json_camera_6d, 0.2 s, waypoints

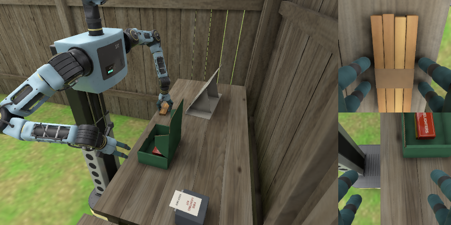R -234 164 849, 19 38 91, 95 17 -27, 90, tips 19 -53 131, 19 53 131, -19 54 131, -19 -54 131. L -33 -31 1466, 1 83 56, -97 -13 21, 59, tips 19 37 131, 19 -38 131, -19 -41 131, -19 41 131. Base. Camera 808, -1 -83 -56
{"right": {"position": [-0.234, 0.164, 0.849], "rotation": [0.262, -0.909, 0.325, 0.946, 0.175, -0.273], "gripper": 0.090, "thumb": [0.019, -0.053, 0.131], "index": [0.019, 0.053, 0.131], "middle": [-0.019, 0.054, 0.131], "ring": [-0.019, -0.054, 0.131]}, "left": {"position": [-0.033, -0.031, 1.466], "rotation": [-0.245, 0.541, -0.805, -0.969, -0.132, 0.207], "gripper": 0.059, "thumb": [0.019, 0.037, 0.131], "index": [0.019, -0.038, 0.131], "middle": [-0.019, -0.041, 0.131], "ring": [-0.019, 0.041, 0.131]}, "base": [0.000, 0.000, 0.000]}

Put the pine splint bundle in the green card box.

{"right": {"position": [-0.234, 0.164, 0.849], "rotation": [0.262, -0.909, 0.325, 0.946, 0.175, -0.274], "gripper": 0.091, "thumb": [0.019, -0.054, 0.131], "index": [0.019, 0.054, 0.131], "middle": [-0.019, 0.054, 0.131], "ring": [-0.019, -0.055, 0.131]}, "left": {"position": [-0.033, -0.031, 1.466], "rotation": [-0.253, 0.539, -0.803, -0.968, -0.139, 0.211], "gripper": 0.045, "thumb": [0.019, 0.029, 0.131], "index": [0.019, -0.031, 0.131], "middle": [-0.019, -0.034, 0.131], "ring": [-0.019, 0.034, 0.131]}, "base": [0.000, -0.001, 0.001]}
